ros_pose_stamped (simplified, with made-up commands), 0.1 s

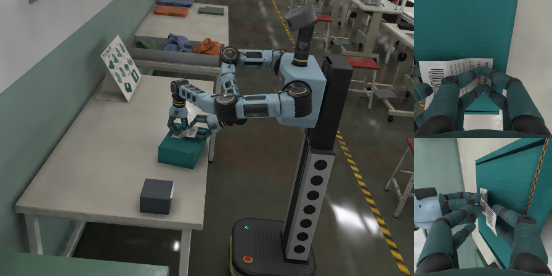R 470 7 901, 87 -14 -47, -46 8 -88, 28, tips 19 -21 131, 19 23 131, -19 27 130, -19 -22 131. L 546 -7 874, 1 0 -100, 99 -17 1, 0, tips 18 4 129, 19 -6 130, -19 -4 130, -19 6 129. Base. Camera 390 1720 1807, 1 -88 -48, -99 -6 8
right_pose: {position: {x: 0.4699, y: 0.0070, z: 0.9009}, orientation: {x: -0.553, y: 0.654, z: -0.393, w: 0.334}}
right_gripper: {position: 0.0277}
right_thumb: {thumb_x: 0.0185, thumb_y: -0.0211, thumb_z: 0.1311}
right_index: {index_x: 0.0186, index_y: 0.0228, index_z: 0.1310}
right_middle: {middle_x: -0.0186, middle_y: 0.0273, middle_z: 0.1304}
right_ring: {ring_x: -0.0186, ring_y: -0.0219, ring_z: 0.1310}
left_pose: {position: {x: 0.5463, y: -0.0072, z: 0.8736}, orientation: {x: 0.764, y: 0.645, z: 0.002, w: 0.003}}
left_gripper: {position: 0.0000}
left_thumb: {thumb_x: 0.0185, thumb_y: 0.0039, thumb_z: 0.1294}
left_index: {index_x: 0.0186, index_y: -0.0057, index_z: 0.1297}
left_middle: {middle_x: -0.0186, middle_y: -0.0040, middle_z: 0.1297}
left_ring: {ring_x: -0.0186, ring_y: 0.0056, ring_z: 0.1294}
base: {forward: 0.0000, left: 0.0000, turn_left: 0.000}

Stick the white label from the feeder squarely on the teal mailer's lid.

right_pose: {position: {x: 0.4708, y: 0.0071, z: 0.9004}, orientation: {x: -0.553, y: 0.654, z: -0.393, w: 0.333}}
right_thumb: {thumb_x: 0.0185, thumb_y: -0.0214, thumb_z: 0.1312}
right_index: {index_x: 0.0186, index_y: 0.0218, index_z: 0.1310}
right_middle: {middle_x: -0.0186, middle_y: 0.0300, middle_z: 0.1304}
right_ring: {ring_x: -0.0186, ring_y: -0.0230, ring_z: 0.1309}
left_pose: {position: {x: 0.5465, y: -0.0064, z: 0.8640}, orientation: {x: 0.764, y: 0.646, z: 0.001, w: 0.001}}
left_thumb: {thumb_x: 0.0185, thumb_y: -0.0148, thumb_z: 0.1190}
left_index: {index_x: 0.0186, index_y: 0.0234, index_z: 0.1113}
left_middle: {middle_x: -0.0186, middle_y: 0.0251, middle_z: 0.1104}
left_ring: {ring_x: -0.0186, ring_y: -0.0232, ring_z: 0.1111}
base: {forward: 0.0000, left: 0.0001, turn_left: 0.000}
